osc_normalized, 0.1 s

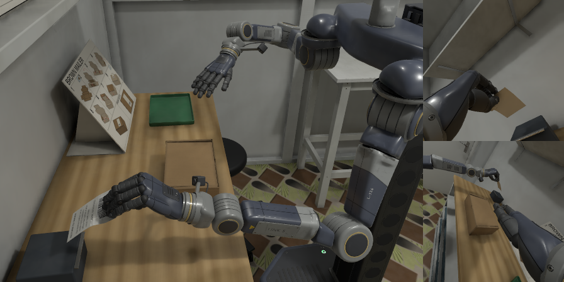R 416 -197 176, 16 20 -97, 62 74 25, 30, tips 55 104 74, 27 143 96, 4 154 102, -17 145 98, -40 123 85. L 722 279 193, 96 -1 -28, -28 0 -96, 0, tips 16 -42 123, 22 -52 125, 2 -51 125, -12 -43 120, -27 -49 109. Base. Camera 616 849 678, -14 -84 -53, -99 16 0

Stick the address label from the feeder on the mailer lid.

[-0.020, 0.000, 0.008, 0.000, -0.004, 0.000, 0.39, 0.000, 0.000, 0.000, 0.000, 0.000, 0.000, 0.000, 0.000, 0.000, 0.000, 0.000, 0.000, 0.000, 0.000, 0.000, -0.021, 0.000, 0.014, 0.000, 0.000, 0.000, 1.00, 0.000, 0.000, 0.000, 0.000, 0.000, 0.000, 0.000, 0.000, 0.000, 0.000, 0.000, 0.000, 0.000, 0.000, 0.000, -0.093, 0.000, 0.000]
